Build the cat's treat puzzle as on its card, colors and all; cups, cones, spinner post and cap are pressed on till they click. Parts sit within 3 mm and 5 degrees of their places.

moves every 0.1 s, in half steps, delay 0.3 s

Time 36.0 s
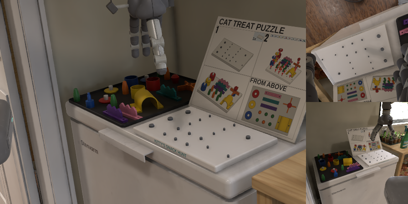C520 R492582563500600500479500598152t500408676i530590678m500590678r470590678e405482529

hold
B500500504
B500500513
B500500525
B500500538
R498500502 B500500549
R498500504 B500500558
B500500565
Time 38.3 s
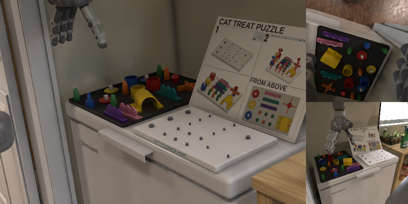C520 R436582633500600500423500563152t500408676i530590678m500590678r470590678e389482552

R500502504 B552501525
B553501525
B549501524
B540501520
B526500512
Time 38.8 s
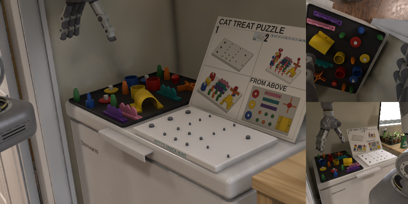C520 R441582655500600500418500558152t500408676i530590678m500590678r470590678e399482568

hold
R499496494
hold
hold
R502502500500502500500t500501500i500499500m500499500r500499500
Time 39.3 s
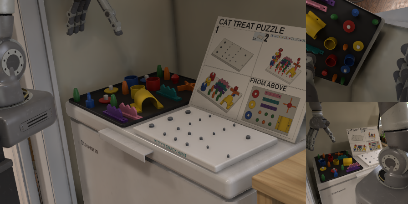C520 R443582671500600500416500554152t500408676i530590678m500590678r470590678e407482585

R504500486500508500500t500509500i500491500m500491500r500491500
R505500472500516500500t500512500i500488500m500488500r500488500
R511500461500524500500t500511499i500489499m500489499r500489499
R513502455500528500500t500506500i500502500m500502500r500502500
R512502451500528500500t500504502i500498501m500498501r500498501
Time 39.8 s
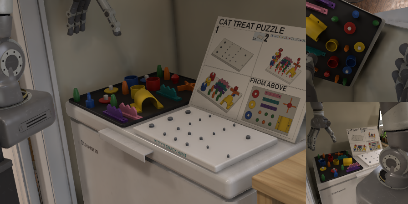C520 R444582668500600500418500557148t500413677i530584679m500584679r470584679e406482583

R512502451500528500500t500498500i500496500m500496500r500496500
R513502453500530500500t500501499i500496499m500496499r500496499
R513502455498528502500t500502498i500497499m500497499r500497499
R508502463498522502500t500503500i500499500m500499500r500499500
R507502473500516500500t500514502i500492501m500492501r500492501
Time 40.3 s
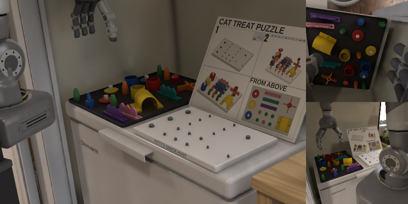C520 R447583656500600501436500577132t500420677i530576679m500576679r470576679e402480575

R504500486500508500500t500501500i500498500m500498500r500498500
Rt500509501i500495501m500495501r500495501
R500500500498500500500t500495498i500504499m500504499r500504499
Rt500496499
R502502502t500499498i500498499m500498499r500498499
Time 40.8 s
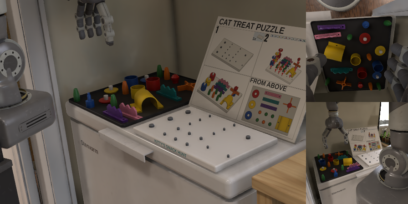C520 R449583648500600501449499586120t500428677i530571679m500571679r470571679e399479570

R511510509500504500500t500511500i500488500m500488500r500488500
R520518518500508500500t500513500
R526524523500510500500t500511500i500487500m500487500r500487500
R527526523500512500500i500488500m500488500r500488500
R527526523500512500500t500504500i500488500m500488500r500488500
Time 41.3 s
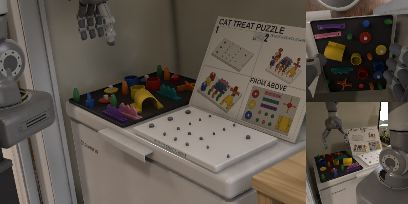C520 R451584650500600500451500587111t500431676i530566678m500566678r470566678e401479572

R529526526502512498500t500505500i500488500m500488500r500488500
R529526526502512498500t500508500i500488500m500488500r500488500
R527526525500512500500t500510500i500495500m500495500r500495500
R529526526500512500500t500510500i500495500m500495500r500495500
R529526526502512498500t500511500
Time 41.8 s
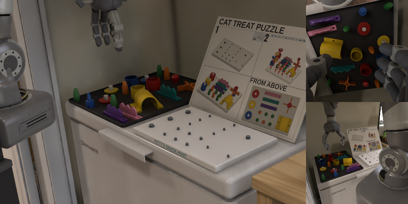C520 R458592657500600500461500592084t500440676i530548678m500548678r470548678e408481581

R527526525502512498500t500502500
R527526523500512500500t500510498i500493499m500493499r500493499
R529526526500512500500t500505500i500499500m500499500r500499500
R529526526502510498500t500510499i500496500m500496500r500496500
R527526525502510498500t500501501i500503501m500503501r500503501
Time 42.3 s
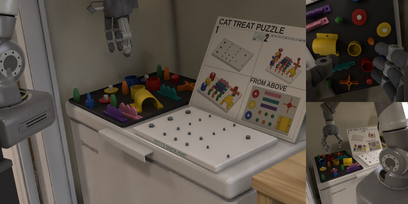C520 R466599664500600500472500596066t500452676i530541678m500541678r470541678e415485590

R527526525500512500500
R529528526500512500500i500503500m500503500r500503500
R527526523502512498500t500499500
R527526523502512498500
R527526525500512500500
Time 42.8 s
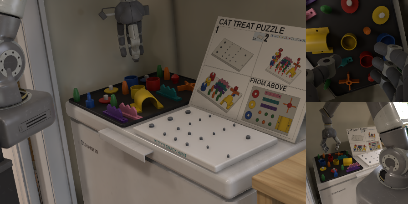C520 R474606671499600499483501599059t500458676i530540678m500540678r470540678e422491600

R527530525500512500500
R527528523502510498500
R526528521502510498500
R524530521500512500500
R518532518500508500500
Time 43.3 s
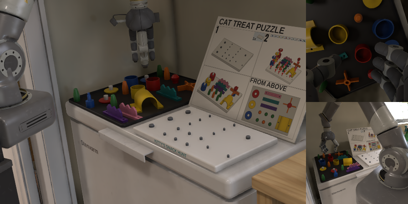C520 R482614678500600499495501600060t500457676i530541678m500541678r470541678e428498608

R511528511502504498500
R504514502
hold
R500500500500500500500
hold
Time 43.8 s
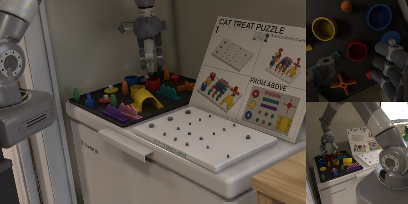C520 R487622682500600500502500600061t500457676i530541678m500541678r470541678e433505614

hold
R498512500
R498528502
R498542502
R498548502
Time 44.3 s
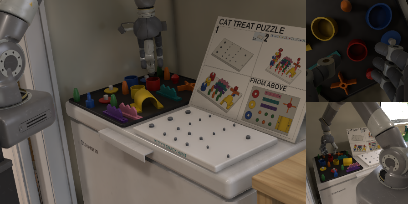C520 R487622682500600500502500600061t500457676i530541678m500541678r470541678e433505614

R498540500
R500528500
R502512500
hold
hold
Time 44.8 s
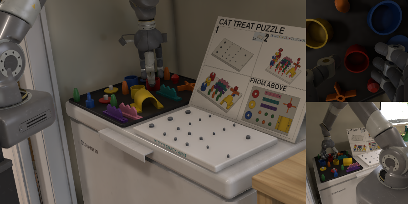C520 R486633682500600500502500600061t500457676i530541678m500541678r470541678e435509617

Rt500505500i500495500m500495500r500495500
hold
Rt500505500i500495500m500495500r500495500
Rt500505500i500495500m500495500r500495500
Rt500505500i500495500m500495500r500495500
Rt500506500i500495500m500495500r500495500
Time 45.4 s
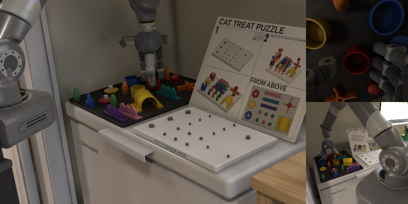C520 R486634682500600500502500600053t500460676i530537678m500537678r470537678e436510618

Rt500501500i500495500m500499500r500495500
Ri500495500r500495500
Ri500495500r500495500
Ri500495500r500495500
Ri500495500r500495500
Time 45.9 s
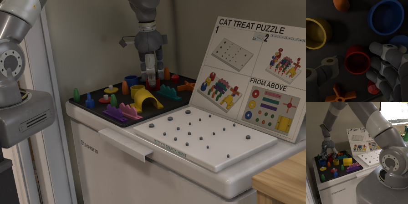C520 R486634682500600500502500600047t500464676i530530678m500535678r470530678e436510618

Ri500495500r500495500
Ri500495500r500495500
Ri500495500r500495500
Ri500495500r500495500
Ri500495500r500495500
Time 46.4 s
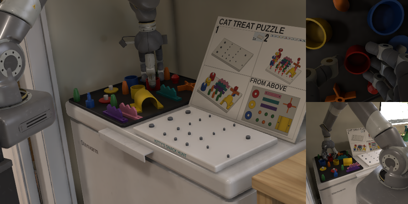C520 R486634682500600500502500600048t500464676i530523678m500535678r470523678e436510618

Ri500495500r500495500
Ri500495500r500495500
Ri500495500r500499500
Rt500504499i500499499m500498499r500499499
Rt500509498i500497498m500495499r500496498
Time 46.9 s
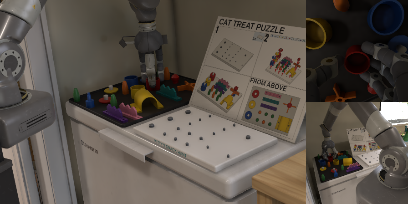C520 R486634682500600500502500600048t500463676i530516678m500535678r470517678e436510618

Rt500515496i500495497m500493498r500493497
Rt500511497i500495498m500495499r500494498
Rm500494499
hold
Rm500493499
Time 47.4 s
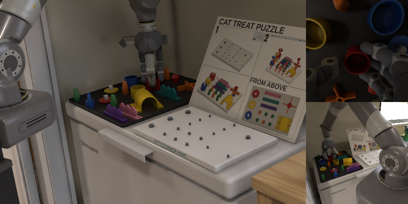C520 R486634682500600500502500600045t500466676i530514677m500534678r470515678e436510618

Rt500510498r500494498
R500490498t500515496i500494498m500490498r500491497
R500476498t500517495i500492498m500489498r500490497
R504458486t500518495
R512444469t500519494m500488497r500490496
R520446446i500493497
R527464425t500520494i500492497m500487497r500489496
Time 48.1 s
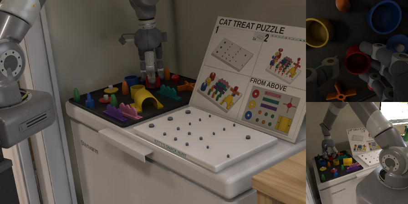C520 R486631682500600500502500600044t500466676i530513677m500533678r470515678e435509617

R530482411t500523493i500491496m500485496r500488495
R535492405
R535498405t500524492i500491496r500487495
R533500407m500484496
R533500405
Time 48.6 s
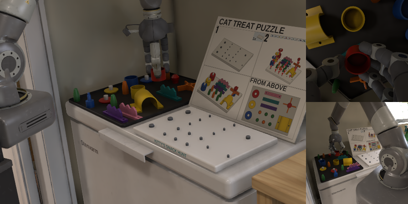C520 R493621663500600500502500600043t500467675i530512677m500533678r470514678e434499605

R533500405
R533500405
R533500407
R535500407
R535502405
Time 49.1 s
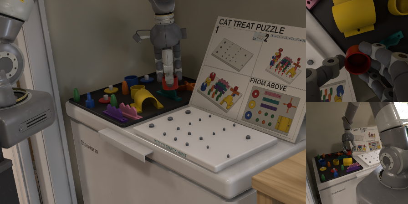C520 R502621637500600500502500600043t500467675i530512677m500533678r470514678e435494593

R532508411
R525516424
R518522446
R511526471
R503520488
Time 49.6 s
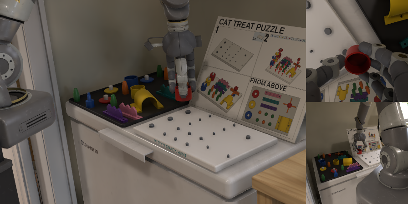C520 R511622612500600500502500600043t500467675i530512677m500533678r470514678e438492583

R500508498
hold
R500500500
hold
R498502500i500492497
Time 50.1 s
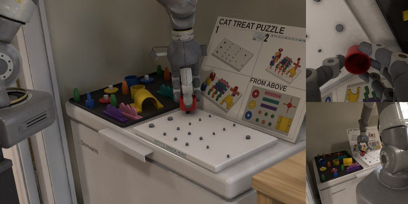C520 R513626606500600500502500600043t500467675i530512677m500533678r470514678e442494582

R496506502
R496508502
R498510502
R500510500
R500510500
R500510498
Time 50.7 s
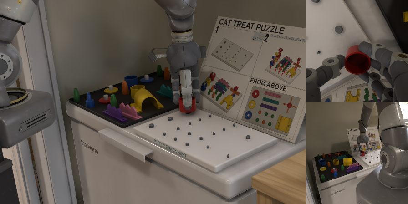C520 R513628606500600500502500600043t500467675i530512677m500533678r470514678e442494582

R500512498
R500514500
R500520500
R500524500i500493498m500484495
R500524500t500524492i500491496m500486497
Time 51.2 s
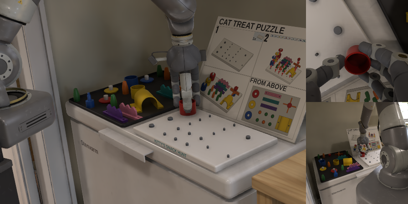C520 R513630606500600500502500600043t500467675i530512677m500533678r470514678e443495582

hold
hold
R500512500t500521493i500493497m500488498r500490496
R500504500t500519494i500494498m500489498r500491497
R500500500t500518495r500492497
R500496500t500517495i500495498m500490498
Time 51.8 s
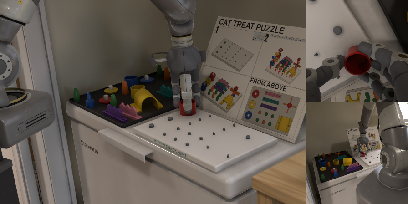C520 R513631606501600500502500600043t500467675i530511676m500533677r470514677e444495583

Rt500516496r500492497
Rt500515496
Ri500495498m500491498
Rm500491499r500493498
Rt500511497i500496499m500493499r500495498
Rt500504499i500499499m500498499r500498499
R500500500t500499500i500501500m500501500r500501500
Rt500498500i500502500m500502500r500502500
Rt500497500i500503500m500503500r500503500
Rt500496500i500505500m500504500r500504500
Rt500489500i500523500m500510500r500514500
Rt500492500i500525500m500507500r500526499
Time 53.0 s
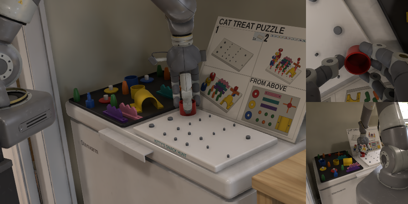C520 R513630606500600500502500600048t500464676i530513677m500536678r470516678e443495582

Rt500497500i500526500m500503500r500524499
Rt500502500i500511500m500497500r500512500
R500486502i500502501m500495500r500502501
R497470508t500503500m500497500r500498501
R492460531t500510500i500489500m500491500r500489500
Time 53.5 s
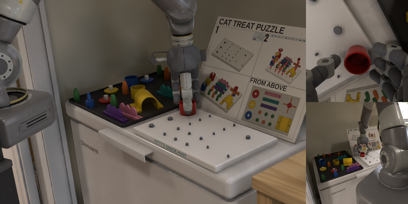C520 R513630606500600500502500600063t500457676i530540677m500544678r470540677e443495582

R489460559t500512500i500488500m500488500r500488500
R486472583t500512500i500488500m500488500r500488500
R483486597t500506500i500495500m500494500r500495500
R480496600t500504500m500499500
R480500600i500498500m500498500r500498500
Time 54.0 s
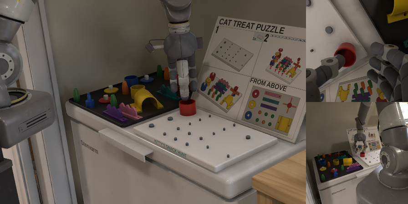C520 R511622616500600500502500600042t500467676i530531678m500532678r470531678e439493583

R480502600i500499500m500499500r500499500
R482500603t500507498i500496499m500496499r500496499
R480500602t500500501i500501500m500500501r500500501
R480500600t500505499i500498500m500498500r500497500
R482500601t500499501i500499501
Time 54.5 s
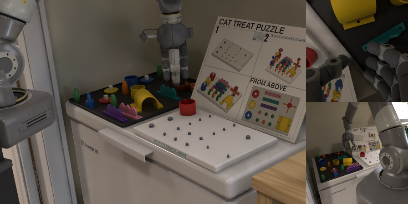C520 R506621643500600499502501600031t500472676i530526678m500527678r470527678e439497595

R482500601t500503499i500499500
R483500599t500508498i500496499m500495499r500496499
R482500601t500499500i500499500m500498500r500499500
R480500602t500497501
R480502600r500501501
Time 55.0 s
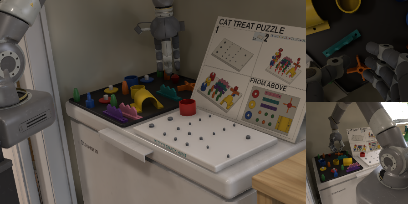C520 R501621671500600499502501600026t500476675i530525678m500525678r470524678e439505608

R480502600
R483502599r500501500
R483502593
R485502581
R489504557
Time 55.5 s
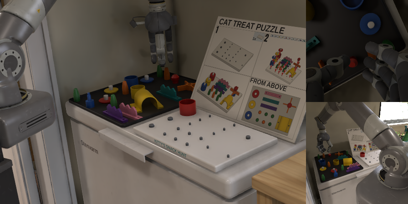C520 R496621699500600499502501600025t500475676i530524678m500523678r470523678e440518623

R494506536
R498504518
hold
hold
hold
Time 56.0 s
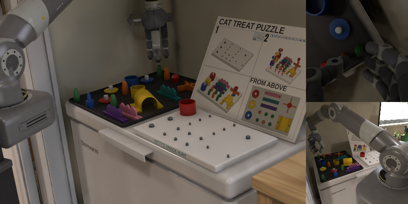C520 R493622716500600499502501600025t500475676i530524678m500523678r470524678e440534635

R502512502
R502524504
R502536502
R500538500
R500532500
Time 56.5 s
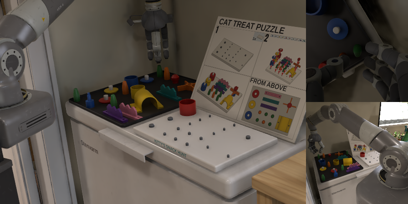C520 R493624716500600500502500600025t500475676i530524678m500523678r470524678e440535635

R500522502
R498512500
hold
hold
Rt500504500i500496500m500497500r500496500
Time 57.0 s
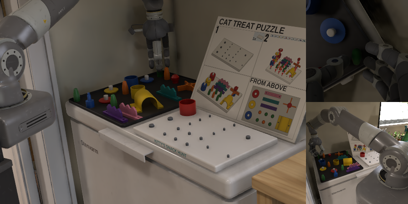C520 R493632717500600500502500600025t500475676i530524678m500523678r470524678e441539636

Ri500490500m500491500r500495500
Rt500505500i500495500m500496500r500495500
Rt500504500i500495500m500496500r500495500
Rt500504500i500497500m500496500r500495500
Rt500504500
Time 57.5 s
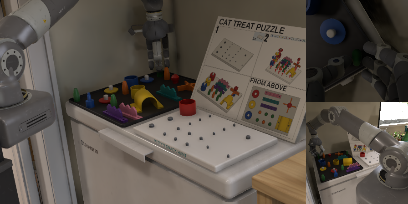C520 R493632717500600500502500600018t500477676i530518678m500519678r470520678e441539636

Rt500501500i500500499m500499500r500500499
Rt500504498i500499499m500499499r500500499
Rt500507497i500498499m500497498r500498499
Rt500506497
Ri500497499m500494498
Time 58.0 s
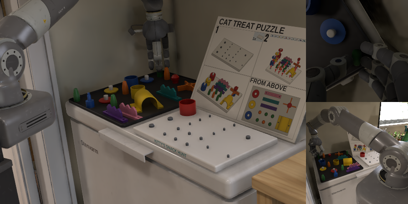C520 R493632717500600500502500600013t500480676i530515678m500517679r470515678e441538636

Rt500504499
Ri500499500r500499500
hold
Rm500493498
R500498500i500499500
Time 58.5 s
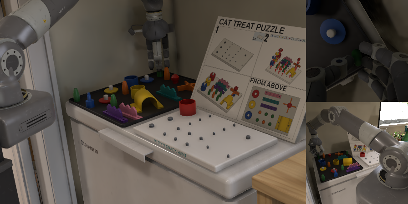C520 R493632717500600500502500600011t500483674i530512676m500518678r470513677e441538636

R500482500t500505499
R502462496r500499500
R502440480500502500500
R505430460t500505498i500499500m500492498
R506440430500504500500
R509462408500506502500
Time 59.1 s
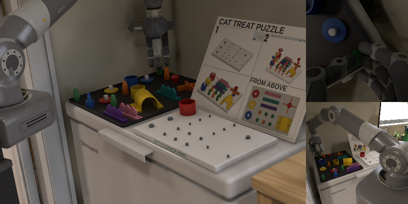C520 R493628716500600500502500600011t500483675i530511677m500518678r470513677e440537636

R510482396
R510494394498504500500e486432444
R510500392498506500500e484440446
R510498394m500491497r500499500
R512500393498504502500
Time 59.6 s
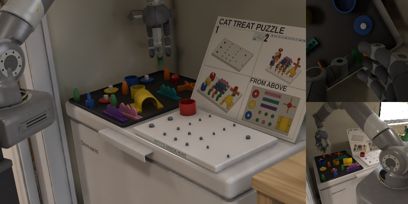C520 R495615700500600501505499600011t500483675i530510677m500518679r470512677e438515622

R510500392498506502500
R508500394498506500500
R510498394498504500500
R510500392500504502500
R512500395500506502500
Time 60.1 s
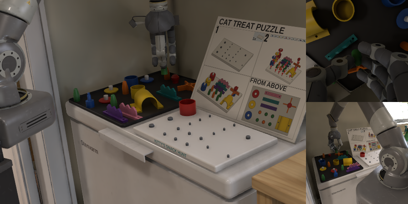C520 R498615667500600500510500599011t500483675i530510677m500518679r470511677e435500606

R512500395498506500500
R510500394498504500500
R508500392498504502500
R510498392500506502500
R510498394500506500500
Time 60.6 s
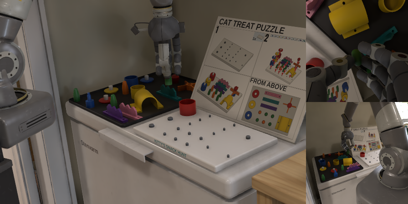C520 R501615638500600501515499599011t500483675i530510677m500518679r470511677e432492592

R510500394498504500500
R510500394498504500500
R512500395498504500500
R510500392498506500500
R510500394500506500500m500490496
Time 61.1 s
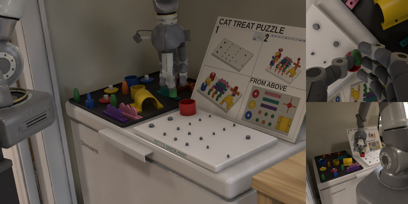C520 R503615608500600501519499598011t500483675i530510677m500518679r470511677e429487580

R510500392500504500500
R510500392498504502500
R510504394498506502500
R512510399
R510522411500504500500
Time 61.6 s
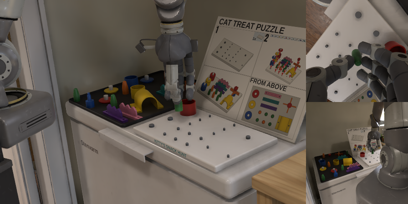C520 R506615578500600501524499597011t500483675i530510677m500517679r470511677e428485571

R506534428
R503538458498502500500
R502532484
R500518498
hold
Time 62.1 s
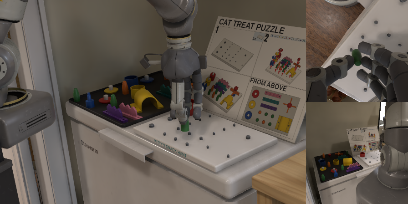C520 R509620553499600501527499596011t500483675i530510677m500517678r470511677e434487565

hold
hold
hold
R500504500
R502508500
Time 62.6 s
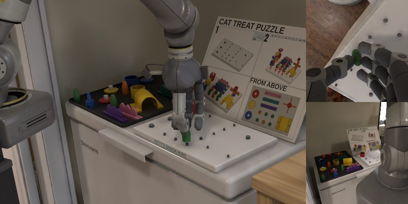C520 R509624551499600500528500596011t500483675i530510677m500517678r470511677e437489564

R502508500
R500508500
R498510500
R498510498
R500508496
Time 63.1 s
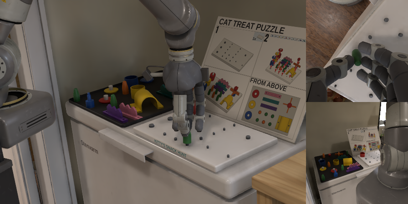C520 R509626551499600500528500596011t500483675i530510677m500517678r470511677e438489565

R498508496
hold
hold
hold
R500506498t500508497i500498499m500489496r500498499
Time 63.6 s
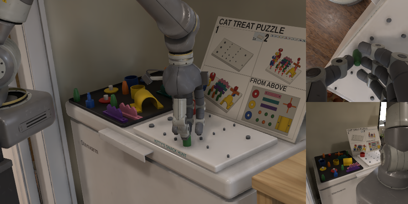C520 R509628550500600500528500596011t500483675i530510677m500517678r470511677e440490564

R498510496t500509497i500497499
R498512496r500498499
R498516496t500509497m500488496
R498520496500500500500m500487496r500499500
R498522496m500488497
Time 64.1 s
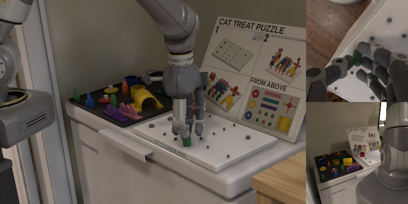C520 R509628550500600500528500596010t500483675i530509676m500517677r470510676e440490564

R498522498t500511496m500490498
R498524498
hold
Ri500499500m500488498r500499500
Rt500510497
